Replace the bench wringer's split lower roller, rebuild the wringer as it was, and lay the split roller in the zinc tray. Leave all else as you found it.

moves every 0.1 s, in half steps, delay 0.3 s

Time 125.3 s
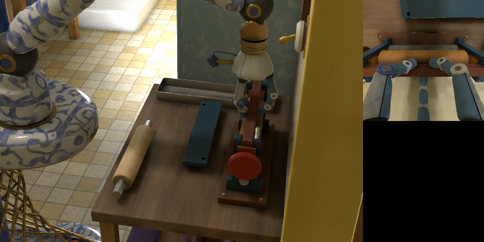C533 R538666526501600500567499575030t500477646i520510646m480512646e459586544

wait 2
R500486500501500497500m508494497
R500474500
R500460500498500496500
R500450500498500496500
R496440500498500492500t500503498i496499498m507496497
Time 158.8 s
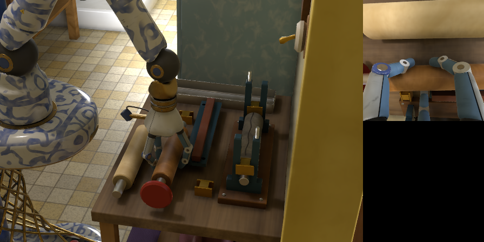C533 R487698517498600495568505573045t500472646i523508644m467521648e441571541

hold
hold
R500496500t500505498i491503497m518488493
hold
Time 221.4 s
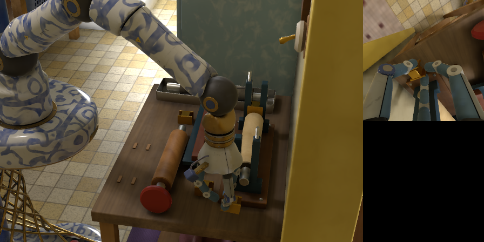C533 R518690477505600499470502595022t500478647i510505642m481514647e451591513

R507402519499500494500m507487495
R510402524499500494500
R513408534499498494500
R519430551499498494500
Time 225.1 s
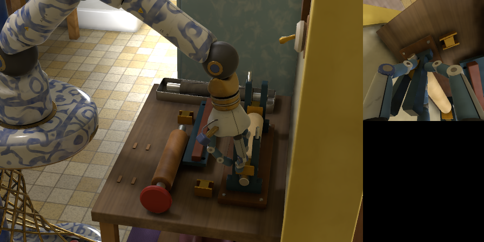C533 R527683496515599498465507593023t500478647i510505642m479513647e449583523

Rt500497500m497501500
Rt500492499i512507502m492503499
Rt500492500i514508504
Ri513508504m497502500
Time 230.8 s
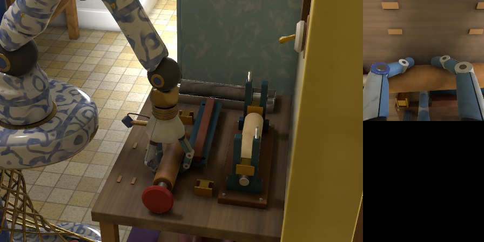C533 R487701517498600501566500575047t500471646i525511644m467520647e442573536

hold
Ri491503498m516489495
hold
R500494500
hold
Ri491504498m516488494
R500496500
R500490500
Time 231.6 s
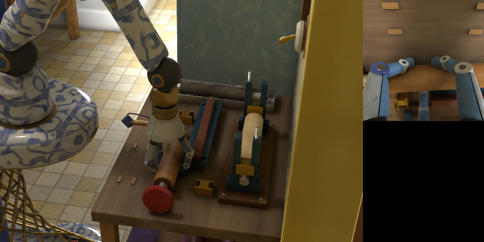C533 R487701517498600501566500575047t500471645i525512645m467520647e442573536

R500480500t500506498i493498497m517490495
R500466500
R503456501
R514438502
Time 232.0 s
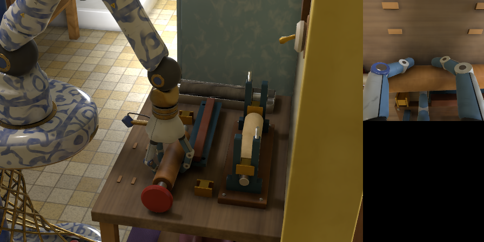C533 R487700517498600501566500575048t500471645i524512645m466519647e442573536

R533424503
R552416505501500497500
R561414505
R565412505504500498500t500506498i492501498e505502511
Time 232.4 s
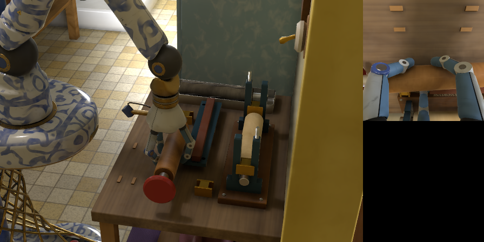C533 R489692517498600501566500575047t500471645i525510644m467520647e437570538

R565414505504500498500
R566416507
R568416506503500496500
R572424506
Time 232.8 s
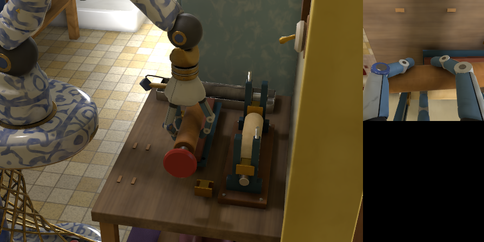C533 R501674518499600502566499575047t500471645i525510644m467519647e436569541

R581434506503500496500i491502498m516489494
R590452508
R594478508503500496500
R576506508
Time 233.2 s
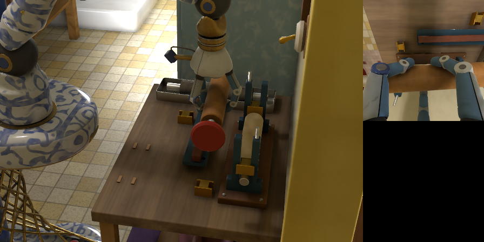C533 R516658519500600504566497575046t500471645i525510644m467520647e441572541

R542530503
R516528501
R504516498
R500502500
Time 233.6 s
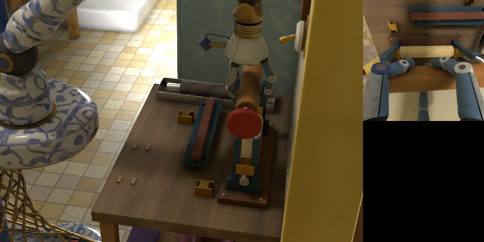C533 R534653521500600506566495575046t500472645i524511645m466519647e455583539

hold
hold
R494502501500502500500
R489512501
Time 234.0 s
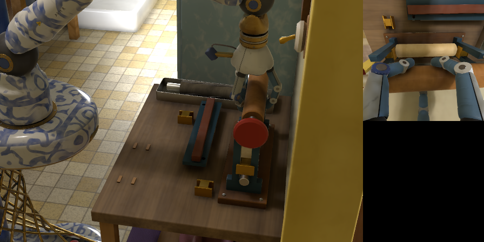C533 R536659521501600506566495575046t500472645i524511645m466519647e457585538

R492528502500502500500
R496544500
R498560501
R500562500i491503498
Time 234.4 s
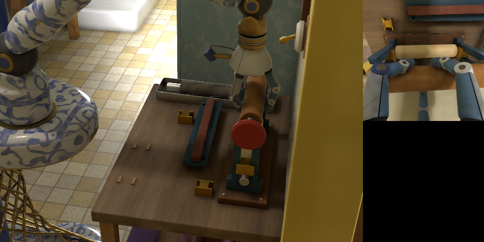C533 R535660522501600506567495574046t500472645i524511645m466519647e456585538

R500552500
R500540500
R498526501
R497518499
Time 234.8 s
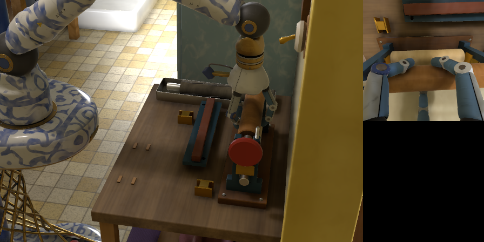C533 R535673522501600506567495574046t500472645i524511645m466519647e458587538

R499506498
R498498496
hold
R499494498
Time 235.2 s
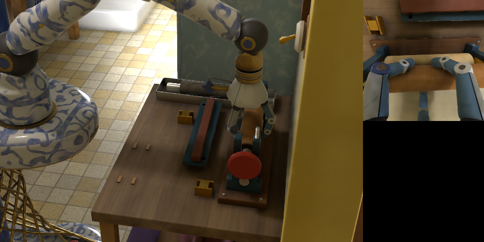C533 R535680522501600506567495574046t500472645i524511645m466519647e460589537

hold
hold
R499498498t500503499i494500498m513492496
Rt500501499i498500499m505497499
Rt500499500i501500500m499500500
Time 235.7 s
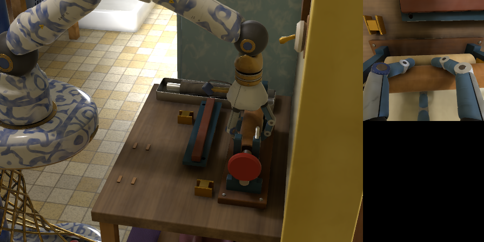C533 R535681521501600506567495574046t500472645i524512645m466520647e460589537

Rt500498500i501501500m499500500
Rt500498500i501502500m499500500
Rt500497500i502502500m499500500
Rt500493500i507505500m496502499
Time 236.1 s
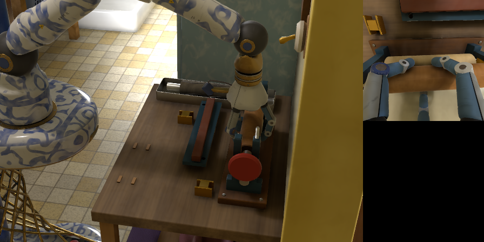C533 R535681521501600506567495574049t500471645i525511645m464521648e460589537

Rt500484501i514511501m491505499
Rt500483501i516512501m488507499
Ri511508501m493504499
Rm499501500
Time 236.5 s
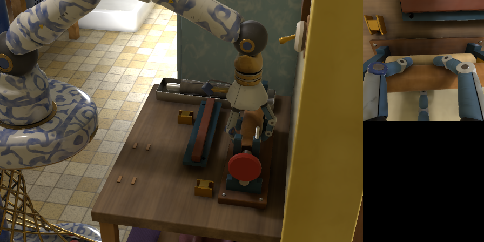C533 R535681521501600506567495574059t500465645i530515645m462522647e460589537

Rm503498500
R500494500
R498468501
R497440499
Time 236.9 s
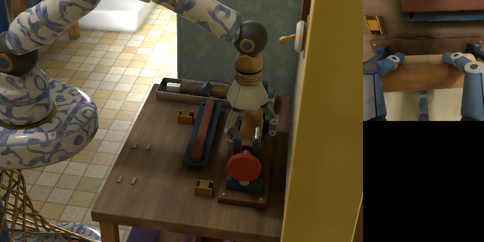C533 R535681521501600506567495574085t500451646i543524646m454527647e460589537

R487428491500494500500
R474434480500486500500t500503500i497499500m502499500
R462456474497474499500t500508500i492496500m507496500
R460480473497466499500t500512500i489494500m510494500
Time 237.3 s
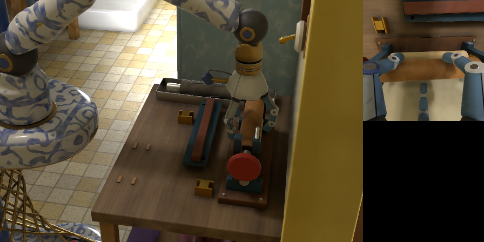C533 R534672521501600506567495574083t500450646i543524646m456525647e458587537

R455500469497462499500t500512500i490494500m510494500
R451512465497462499500t500501500i499499500m501499500
R452520468495462498500t500504500i494497499m506497499
R459526472495462498500t500502500i498499500m502499500
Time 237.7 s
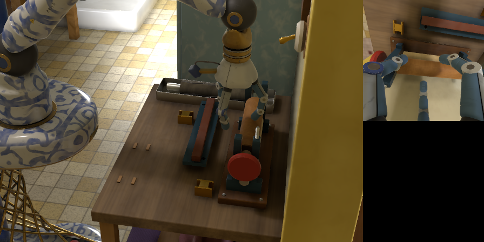C533 R527665516501600505551495586066t500460646i535520646m463521647e451580536

R465532475497462499500t500504500i497498500m504498500
R465536475497462499500i498499500m502499500
R466542477496462497500t500506499i493496498m508495498
R469544480496462497500t500500501i499500500m501499500
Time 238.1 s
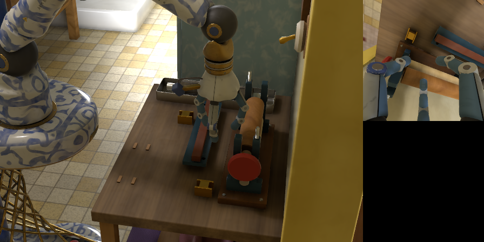C533 R517670509502600502524497597056t500464646i530518646m468519646e445576533

R469548478495462498500t500504499i495497499m506497499
R469548478495462498500t500498500i503502501m498501501
R472542481496462497500t500499500
R477538485497466499500e498504487
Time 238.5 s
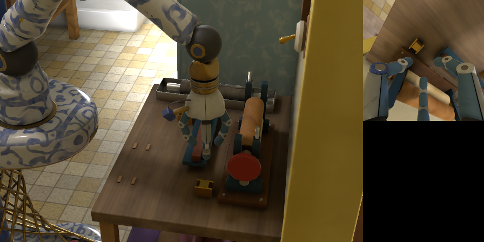C533 R510679504503600501496499600048t500467646i527516645m472516646e442575529

R483542488497478499500e506508490
R489544492e512512489
R493528495
hold
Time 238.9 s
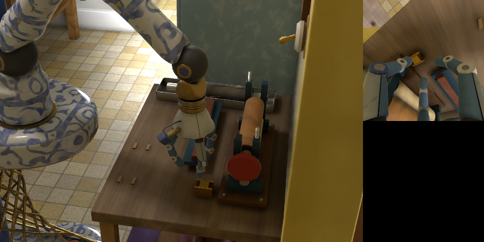C533 R505688500504600499470502595051t500467646i529517646m471517646e441576526

R498500501500500500500
hold
hold
R502506499500502500500
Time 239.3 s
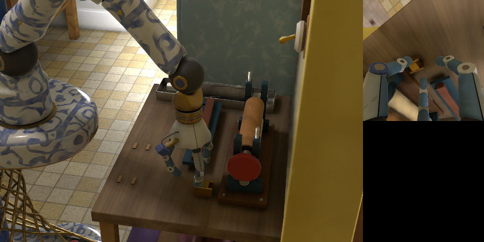C533 R503693499505600499469502595051t500466646i529517646m471517646e442578524

R503516501501504502500
R503522501
R502524499
R500522500
R500518500
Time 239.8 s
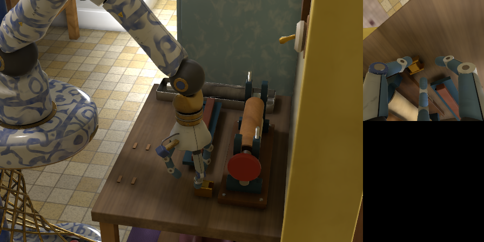C533 R503695500504600499470502595051t500466646i529517646m471517646e444579524

R500512500
R500504500
hold
Rt500502500i499499500m502499500
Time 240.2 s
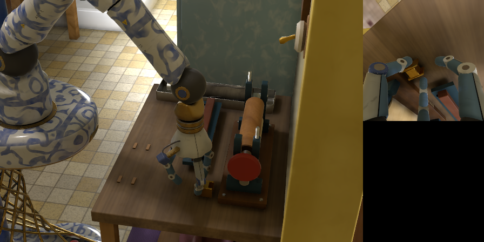C533 R504699500504600500470502595051t500466646i529517646m471517646e446581523

Rt500508500i494496500m507496500
Rt500511500i491494500m510494500
Rt500511500i491494500m510494500
Rt500506500i490495500m511494500
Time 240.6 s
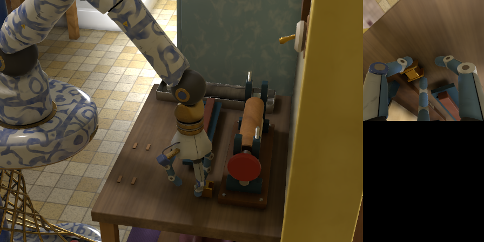C533 R504700500504600500470502595049t500468646i529517646m472516646e446581522

Rt500497500i490495501m500500499
Rt500503499i499500500m503497498
Rt500509497i498499497m506494496
Rt500512496i495497495m510492495
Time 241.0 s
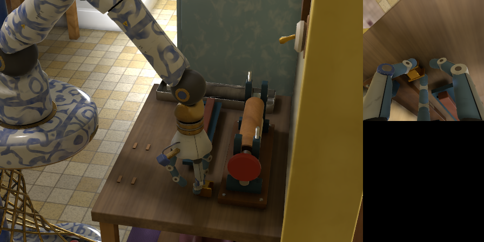C533 R504700500504600500470502595030t500476647i518510646m480513648e446581522

hold
Rm510490495
Ri499499499
Rm508489495
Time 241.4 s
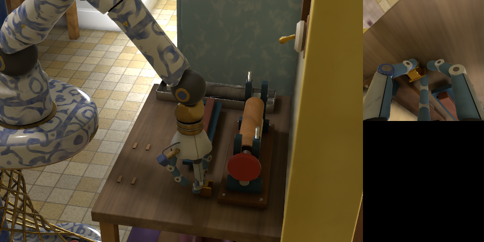C533 R504700500504600500470502595025t500477647i513508643m481514647e446581522

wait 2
Rm507488496
hold
R500502500
hold
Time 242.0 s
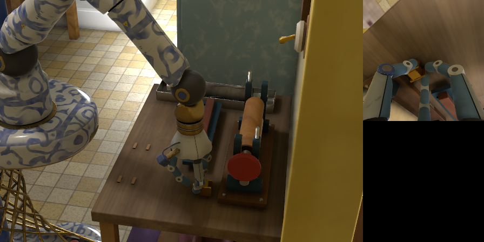C533 R504700500504600500470502595022t500478646i511506642m482514646e446581522

hold
R500492500
R500480500
R500466500m508487495
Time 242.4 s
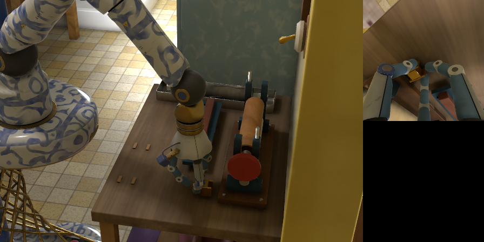C533 R504700500504600500470502595022t500478646i511506642m481514647e446581522

R500452500
R500432500
R500416500
R500404500
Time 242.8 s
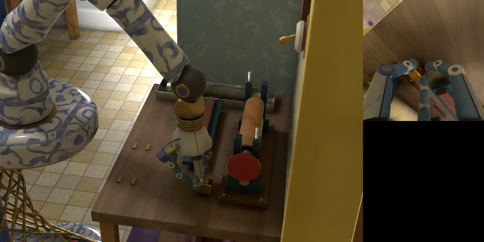C533 R504697500504600500470502595023t500478646i511506642m481514647e444579523

R502400499500500500500
R508400498
R519404497
R540416495499500494500
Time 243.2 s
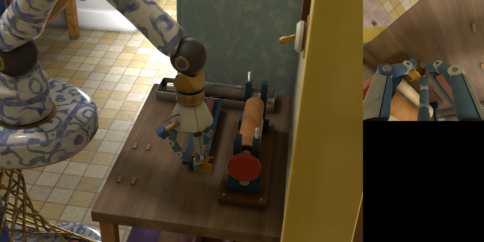C533 R504680500504600499470502595023t500477647i511506642m481513647e437573527

R562428493499498489500
R574444491498496487500m507487495
R579462491498498487500
R565480491499498489500
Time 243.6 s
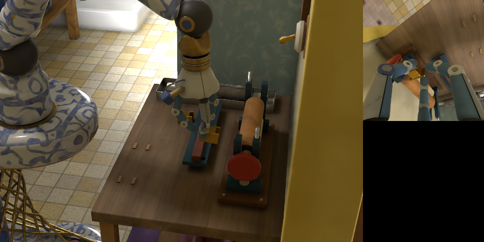C533 R509660499506600499470503595023t500477647i511506642m481513647e434570530

R542494494498498492500
R520500499
R507500501
hold
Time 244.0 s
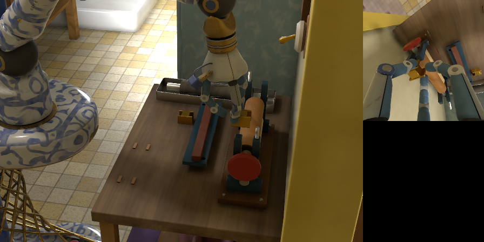C533 R524651497514599498469506595023t500477647i511506642m480513647e440575527

hold
R496510497502502499500
R496520497504502500500
R498530496
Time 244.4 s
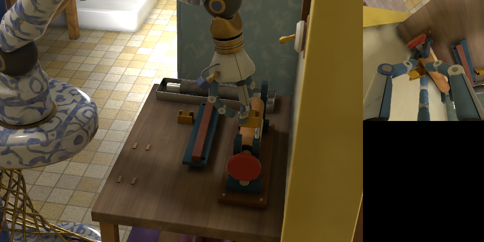C533 R527651497515599498468507595023t500477647i511506642m480513647e442576527

R499532498
R498528501
R498522501
R500520500500500500500
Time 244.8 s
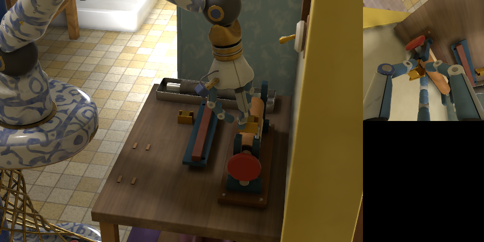C533 R527655496515599500469505595023t500477647i511506642m480513647e442577526

R500524500
R500536500
R500542500
R500536500
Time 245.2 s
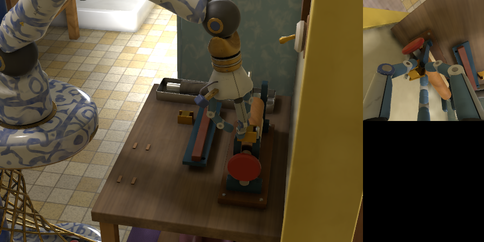C533 R526661496515599500469505595023t500477647i511506642m480513647e443578525

R500524500
R500512500
hold
R500500500
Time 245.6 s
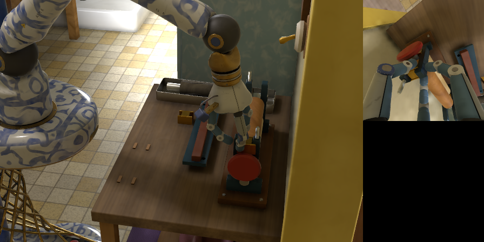C533 R526669496515599500469505595023t500477647i511506642m480512647e445579524

hold
R500502500t500507498m507492497
Rt500502499m502497499
Rt500499500m499500500
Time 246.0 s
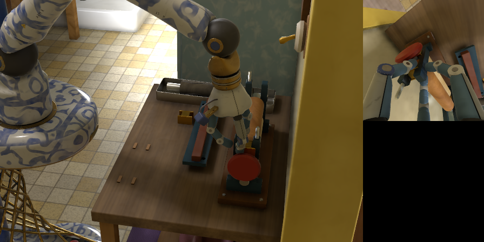C533 R526670496515599499469505595023t500477646i511506642m480513647e445580524

Rt500498500i501501500m499500500
Rt500497500i502501500m498500499
Rt500497500i503502500m498500499
Rt500493501i507504502m495502500
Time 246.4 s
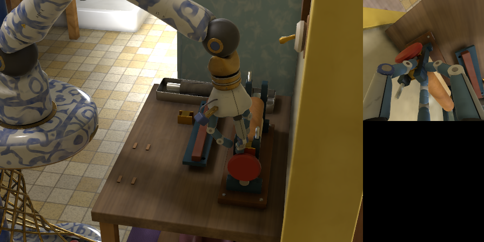C533 R526670496515599499469505595024t500477646i511506642m479514647e445580524

Rt500492501i510506503m496501500
Rt500491501i510506503
Rt500491502i507504503m499500500
R501498497t500491502i505503502
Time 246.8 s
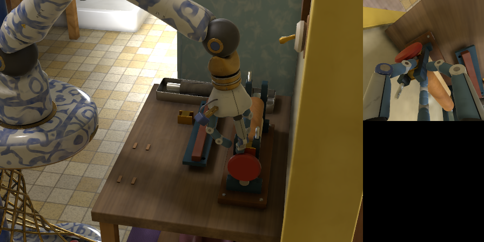C533 R527670496515599499469505595029t500476646i514508642m477514647e445580524

R500488496t500490502
R497478495501500502500t500487503i504502501m498501500
R495482494504500503500t500482502i508505501m493504500
R494490492506500504500t500477500i512507500m488506500
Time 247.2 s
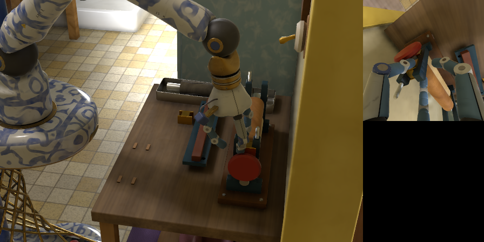C533 R527670497515599500469505595040t500473645i524514646m474515647e445580524

R493496490509498504500i515509500m485508500
R492496493509498504500t500494499i512507500m488507500
R492498493509498504500t500502500
R492502493506500504500
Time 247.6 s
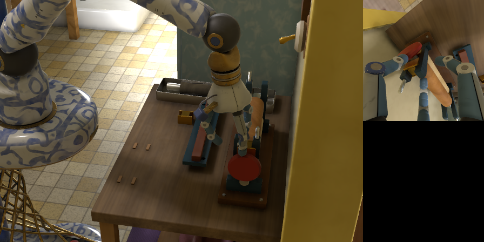C533 R525667496513599502469502595063t500454648i531518647m468518647e445580523

R493514495504500503500
R496524497503500501500
R500522504
R501514511
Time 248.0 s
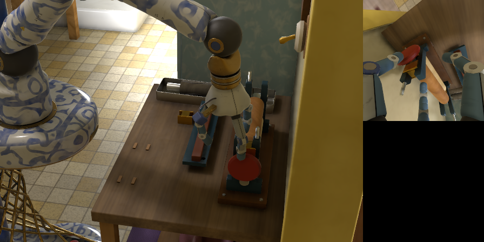C533 R524667494510599508468496595083t500449647i542525647m457525647e445581520

R502506517
R504502516e505498513
Re505498511
Rt500503500
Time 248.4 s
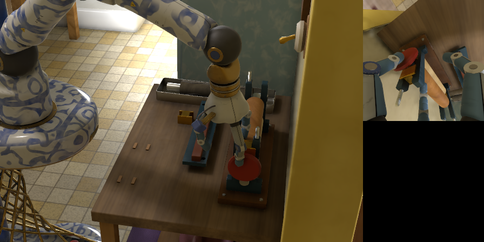C533 R523671495510599509468494595084t500450647i543525647m457525647e446582519

R499500503
Rt500504500
hold
hold
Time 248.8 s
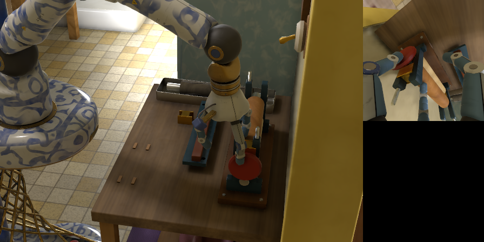C533 R524671497510599509468495595085t500448647i543525647m457525647e446582521

R500486496t500504500
R499470494t500505500
R497452499t500504499
R493442513t500504500i498499500m502499500
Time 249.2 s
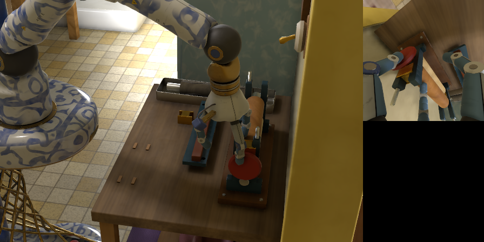C533 R524671497510599509468495595085t500448647i543525647m457525647e446582521

R482450543499500503500t500507500i493496500m507496500
R471464575t500511500i490494499m510494499
R465484594496500502500t500511500i490494500m510494500
R463506595t500505500i495497500m505497500
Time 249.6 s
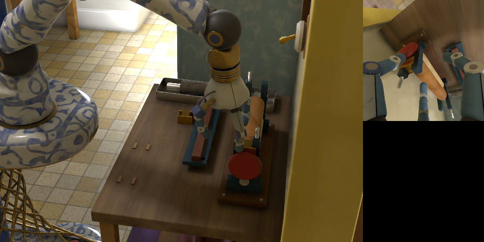C533 R523662497510599509468495595081t500453646i543525647m457525647e444579523

R464526592497500504500t500503500i496497500m504498500
R467536589497500504500t500502499
R467542589497500504500t500506499i493496498m507496498
R467544589t500501500i499500500m501499500
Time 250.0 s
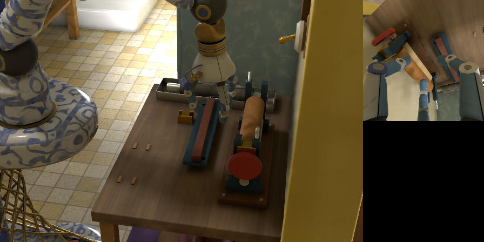C533 R516659515509599507468496595058t500465647i533519647m467519647e436570533

R468546588497500504500t500503500i495498499m505497499
R466548587t500497501i501501501m499501501
R466548587498500501500
R466546587498500501500
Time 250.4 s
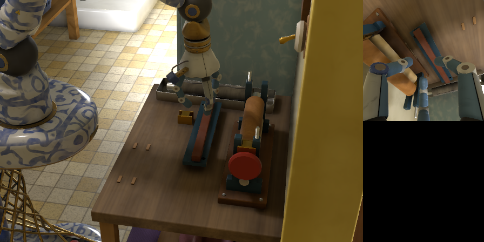C533 R509667534507600505469498595048t500469646i528516646m472516646e432567540

R468546588496500502500t500499500m499500500
R468546586
R468546586499500503500i501500500
R468544579499500503500
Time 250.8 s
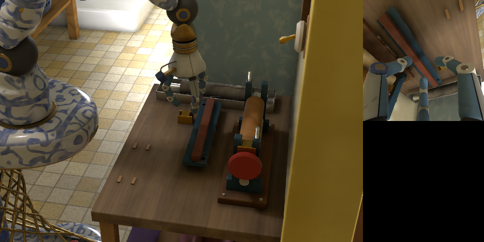C533 R502678553506600502469500595051t500466647i528517647m471517647e432566546

R479544556
R488542533
R495526512
R499508503500500500500
